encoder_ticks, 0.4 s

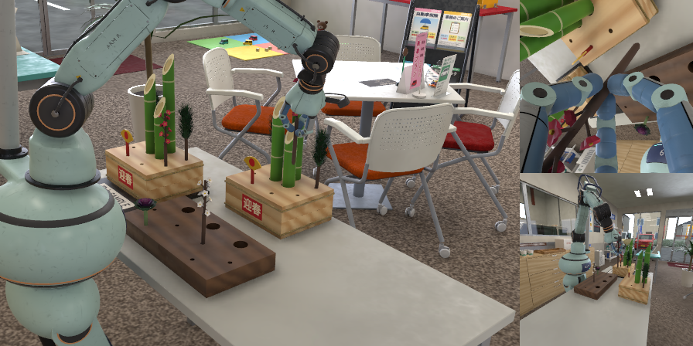R joints 36 32 86 35 69 108, 501 -212 338, 20 46 -86, -91 -25 -35, 7, tips 0 -12 146, 9 5 146, -10 6 146. Torso joints 317. Base. Camera -543 -1326 862, 59 71 -39, 78 -63 4
2460,2415,3030,2441,2833,3281,7,0,-12,146,9,5,146,-10,6,146,317,0,0,2048

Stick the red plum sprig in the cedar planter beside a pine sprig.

2371,2414,3168,2566,2523,3491,0,0,-8,144,7,4,145,-4,1,142,317,0,0,2048
